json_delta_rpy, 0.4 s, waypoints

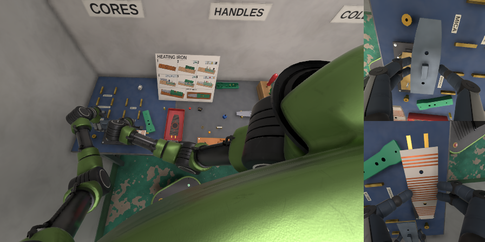R 515 60 107, -1 1 -100, -86 51 1, 43, tips 0 -30 129, 12 30 131, -12 29 131. L 669 191 95, -1 0 -100, 86 -51 -1, 50, tips 0 35 145, 12 -32 146, -12 -33 146. Base. Head -28 63. Camera 90 -28 945, 39 -22 -89, -48 -88 0

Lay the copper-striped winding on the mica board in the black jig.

{"right": {"position": {"x": 0.2, "y": 0.0, "z": 0.0}, "grip": 0.22, "thumb": {"thumb_x": 0.0, "thumb_y": 8.2, "thumb_z": -3.3}, "index": {"index_x": 0.0, "index_y": -4.6, "index_z": -1.2}, "middle": {"middle_x": 0.0, "middle_y": -7.5, "middle_z": -2.8}}, "left": {"position": {"x": 0.3, "y": 0.0, "z": 0.7}, "rotation": {"roll": 0.1, "pitch": 0.0, "yaw": 0.0}, "grip": 0.28, "thumb": {"thumb_x": 0.0, "thumb_y": -9.9, "thumb_z": -2.1}, "index": {"index_x": 0.0, "index_y": 7.2, "index_z": -1.6}, "middle": {"middle_x": 0.0, "middle_y": 7.8, "middle_z": -1.2}}, "base": {"forward": 3.4, "left": 10.6, "turn_left": 0.0}}
